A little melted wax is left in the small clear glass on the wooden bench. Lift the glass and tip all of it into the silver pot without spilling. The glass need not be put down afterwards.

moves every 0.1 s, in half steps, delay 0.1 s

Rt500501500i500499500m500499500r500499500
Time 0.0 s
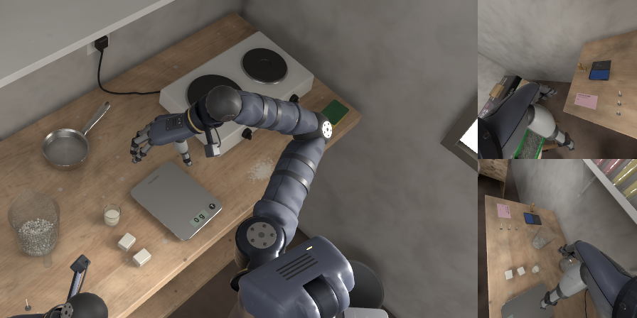C553 R514777445500600500400500498096t515488623i521606624m504606625r487607622l472604602e601770473 L461787341500600500600500502096t515512623i521394624m504394625r487393622l472396602e498750262

R496508505t500505501i500495501m500495500r500495500l500497502
R491520513496502500500t500504501i500494501
R481538526491504501500t500507501i500493501m500495500r500495500l500497502
R471560540487506501500m500495500r500495500l500496502
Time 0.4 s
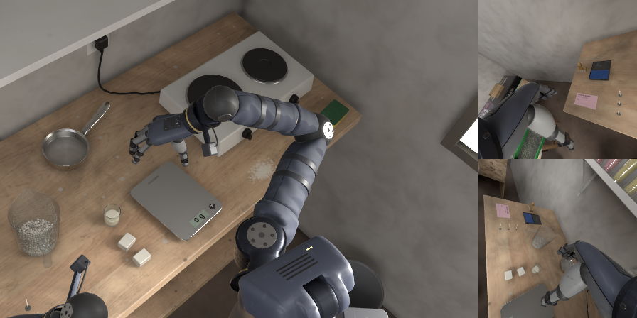C553 R512780447500600498400500499094t515492624i521600625m504602625r488602622l472602604e602770473 L461787341500600500600500502096t515512623i521394624m504394625r487393622l472396602e498750262

R466576547483506503500t500503500i500499500m500499500l500496502
R464584551482508504500t500509501i500496500m500498500r500497500
R461588548481510503500t500501500i500501500
R462590545479510501500t500508501i500496501m500497500
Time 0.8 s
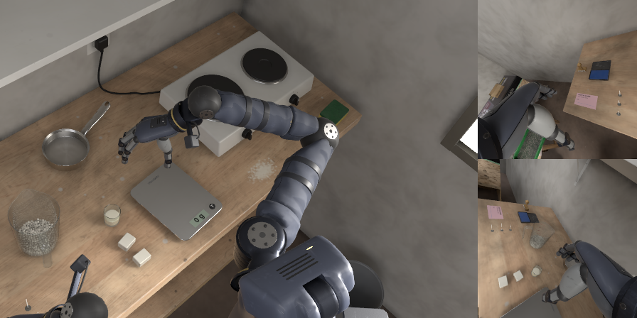C553 R505797457498599484400499504082t515500625i521595626m504599625r488597622l472598606e606772471 L461787341500600500600500502096t515512623i521394624m504394625r487393622l472396602e498750262

R462592541478510502500t500497499i500501500
R463596535474512504500
R466598528473512505500e479522511
R470598519470514505500e472526513
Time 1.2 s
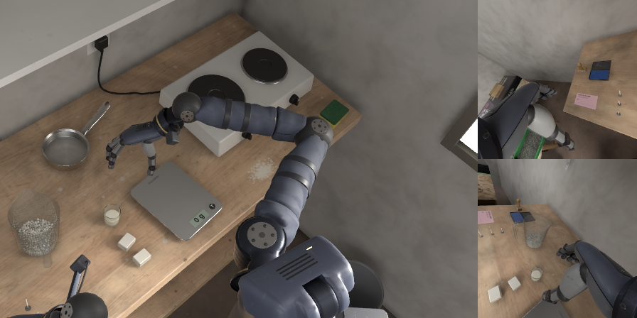C553 R496818464495594466401499512082t515499624i521596626m504596625r488597622l472597606e603774473 L461787341500600500600500502096t515512623i521394624m504394625r487393622l472396602e498750262

R475590506472514504500t500499500
R482576497474512504500
R489554490481510503500
R495534489487506501500
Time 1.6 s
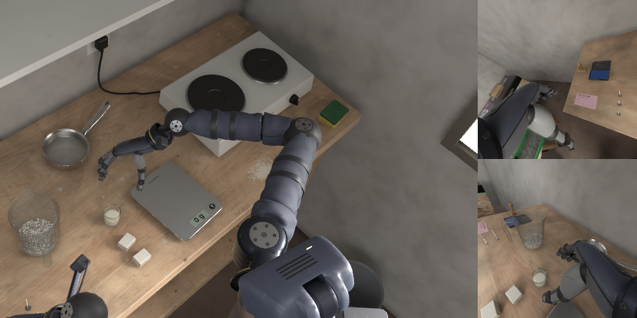C553 R491836465488584448402500521084t515497624i521596626m504596625r488597622l472597606e598779475 L461787341500600500600500502096t515512623i521394624m504394625r487393622l472396602e498750262

R499516494494504501500
R499504498498502501500
hold
hold
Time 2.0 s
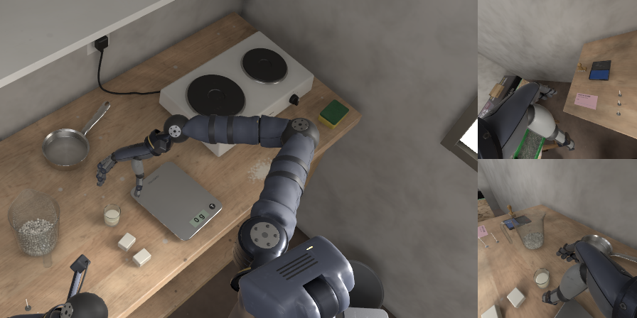C553 R490839464486582444403500524084t515497624i521596626m504596625r488597622l472597606e597780475 L461787341500600500600500502096t515512623i521394624m504394625r487393622l472396602e498750262

R499512491t500506500i500496500m500495500r500495500l501498501
R498526482i500490500m500490500r500490500l501492503
R493538474t500506500m500495500r500495500l501492503
R491548468t500506500i500497500m500495500r500495500l500497501
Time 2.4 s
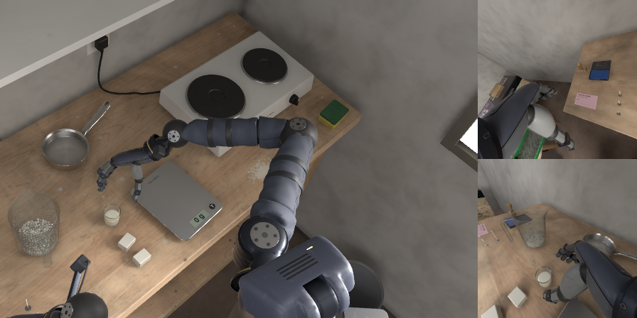C553 R490843461487582444403500524072t515502624i521589626m504590625r488590622l473592608e596780476 L461787341500600500600500502096t515512623i521394624m504394625r487393622l472396602e498750262

R493548467m500499500l500498501
R494540471t500514500i500496500m500496500
R496528482t500504500i500498500m500499500
R498518489t501511500i500493500m500496500
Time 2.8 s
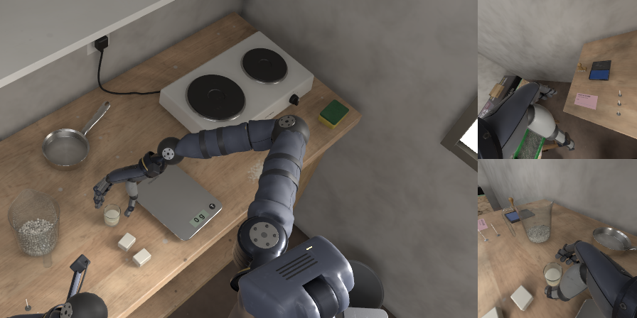C553 R488853454487582444403500524059t515512624i521586626m504586625r488587622l473589609e591780477 L461787341500600500600500502096t515512623i521394624m504394625r487393622l472396602e498750262

R500508496t500494500i500501500m500501500
Rm500501500
hold
hold
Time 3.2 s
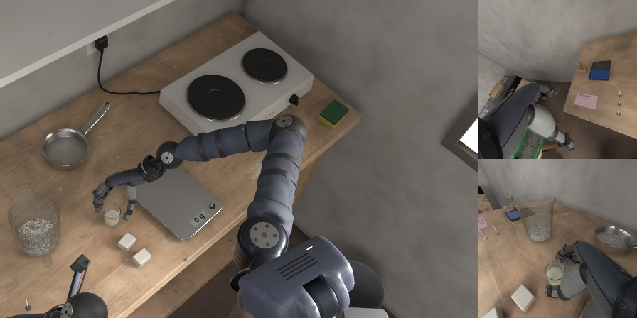C553 R488855453486582444403500524062t515509624i521585626m504586625r488587622l473589609e589781478 L461787341500600500600500502096t515512623i521394624m504394625r487393622l472396602e498750262

Rt500505500i500497500m500496500r500496500l500498500
Rm500495500r500495500l500497500
Ri500497500m500495500r500495500l500497500
Rt500504500i500496500m500495500r500495500l500496500
Rt500504500i500496500m500495500r500495500l500496500
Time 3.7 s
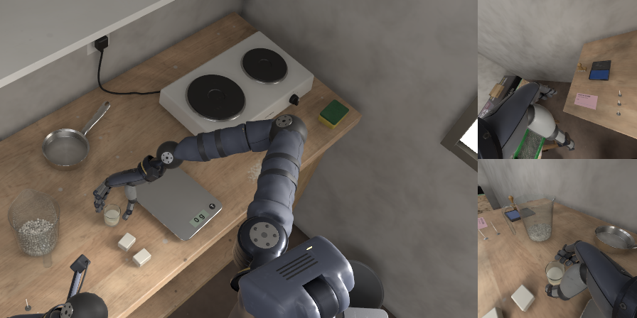C553 R488855453486582444403500524055t515513624i521583626m504582625r488583622l473586609e589780478 L461787341500600500600500502096t515512623i521394624m504394625r487393622l472396602e498750262

Ri500496500m500495500r500495500l500497500
Rt500504500i500495500m500495500r500495500l500497500
Rt500504500i500495500m500495500r500495500l500497500
Rt500504500i500494500m500495500r500495500l500497500
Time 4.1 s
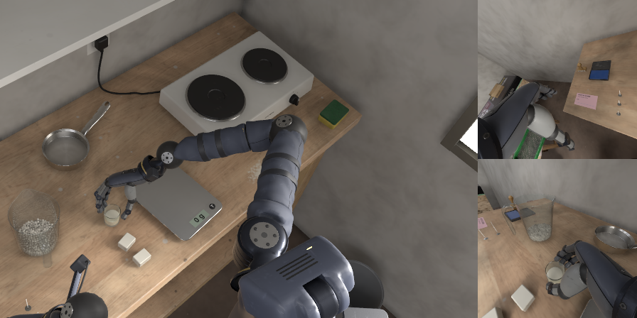C553 R488855453486582444403500524045t515517624i521578626m504576625r488577622l473581610e589780478 L461787341500600500600500502096t515512623i521394624m504394625r487393622l472396602e498750262

Rt500504500i500494500m500498500r500495500l500497500
Rt500501500i500498500r500494500l500495500
Rt500508499i500496499m500498499r500496500l500492500
Rt501516497i500492498m500496499
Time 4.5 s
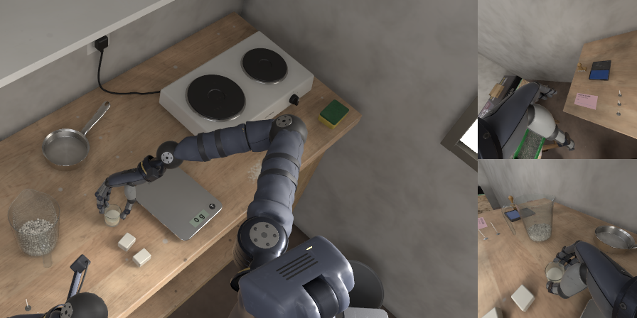C553 R488855453486582444403500524041t515518625i521574626m504574626r488570622l473577610e589780478 L461787341500600500600500502096t515512623i521394624m504394625r487393622l472396602e498750262

Rt501521495i500489497m500494498
hold
Rt501514497i499491498r500498500l500498500
hold
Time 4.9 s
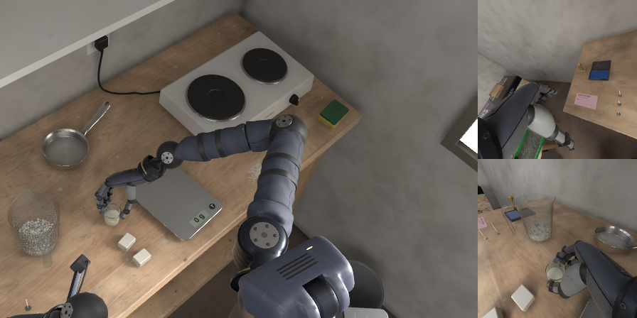C553 R488855453487582444403500524038t515521624i521573625m504574625r488568622l473570610e589780478 L461787341500600500600500502096t515512623i521394624m504394625r487393622l472396602e498750262

hold
R502492499m500494499
R500482500
R500468500
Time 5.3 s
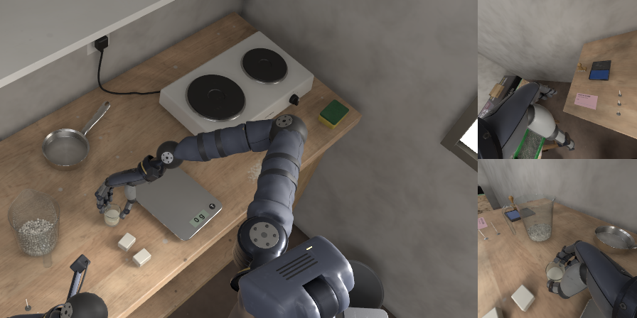C553 R488854453486582444403500524038t515520624i521574625m504573625r488566622l473569610e590780477 L461787341500600500600500502096t515512623i521394624m504394625r487393622l472396602e498750262

R500454500
R498442504
R491438513t501515497i500490498
R484450527t501517497i500489498m500493498
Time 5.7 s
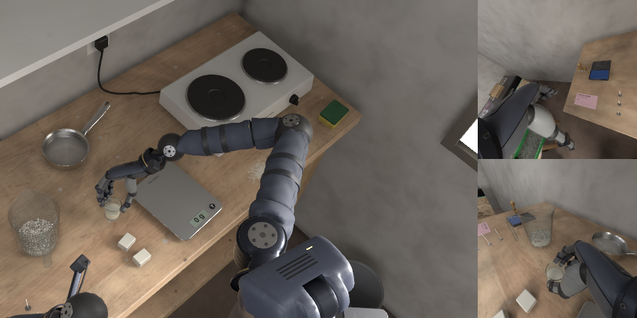C553 R488845454486582445403500524038t515520624i521574625m504573626r488566622l473569610e592778477 L461787341500600500600500502096t515512623i521394624m504394625r487393622l472396602e498750262

R477466535t502519496i500488498
R480478532t502520496m501492498
R486488523
hold
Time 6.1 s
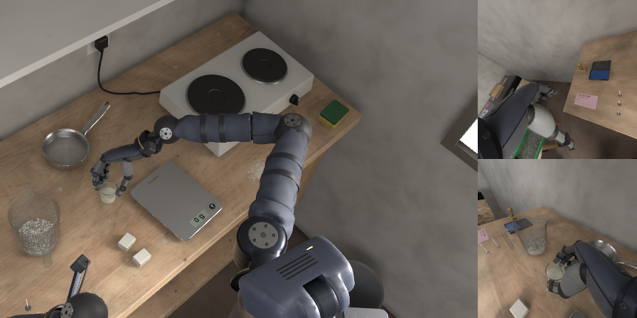C553 R484836461487582444403500524038t515521624i521573625m504573625r488566622l473569610e591778477 L461787341500600500600500502096t515512623i521394624m504394625r487393622l472396602e498750262

R498498501
hold
hold
R495498510500502500500
